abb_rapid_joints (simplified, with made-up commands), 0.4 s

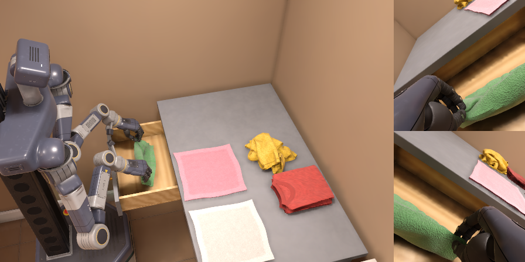R joints 60 30 -119 126 -12 -87 69, 363 -54 766, 12 11 -99, 99 -2 12, 0, tips 17 46 121, 21 61 126, 4 58 125, -13 54 122, -28 55 109. L joints -86 69 130 132 -2 -62 -73, 364 161 766, 12 -5 -99, -99 0 -12, 0, tips 16 -47 121, 20 -60 125, 3 -58 124, -13 -54 122, -28 -56 109. Torso joints 481. Base. Camera 345 -1142 2180, 17 66 -73, 97 -24 0
T_ROB_R: MoveAbsJ [60.2,30.2,-118.9,125.7,-11.9,-86.6,68.8], v10, fine, tool0;
T_ROB_R: g_MoveTo 0.0;
T_ROB_R: Set_thumb [17.2,45.8,121.1];
T_ROB_R: Set_index [20.9,61.2,125.7];
T_ROB_R: Set_middle [3.8,58.3,124.7];
T_ROB_R: Set_ring [-12.6,53.6,121.7];
T_ROB_R: Set_little [-27.9,55.5,109.2];
T_ROB_L: MoveAbsJ [-86.0,68.6,130.4,132.3,-2.4,-62.5,-73.4], v10, fine, tool0;
T_ROB_L: g_MoveTo 0.0;
T_ROB_L: Set_thumb [15.7,-46.6,121.0];
T_ROB_L: Set_index [19.9,-59.7,125.5];
T_ROB_L: Set_middle [3.3,-57.6,124.2];
T_ROB_L: Set_ring [-12.7,-53.6,121.6];
T_ROB_L: Set_little [-27.8,-55.6,109.3];
Set_torso [480.9];
Set_base [0.0,0.0,0.0];

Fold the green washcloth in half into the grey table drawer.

T_ROB_R: MoveAbsJ [51.9,26.4,-102.8,125.8,-10.9,-88.7,59.8], v200, fine, tool0;
T_ROB_R: Set_thumb [18.3,65.7,111.0];
T_ROB_R: Set_index [20.0,43.2,118.4];
T_ROB_R: Set_middle [4.4,51.5,121.6];
T_ROB_R: Set_ring [-12.6,53.5,121.7];
T_ROB_R: Set_little [-27.9,55.4,109.2];
T_ROB_L: MoveAbsJ [-81.0,71.5,120.6,132.5,-9.6,-64.3,-72.3], v150, fine, tool0;
T_ROB_L: Set_thumb [18.7,-66.3,110.8];
T_ROB_L: Set_index [19.6,-41.7,118.3];
T_ROB_L: Set_middle [4.1,-51.4,121.3];
T_ROB_L: Set_little [-27.6,-56.4,109.3];
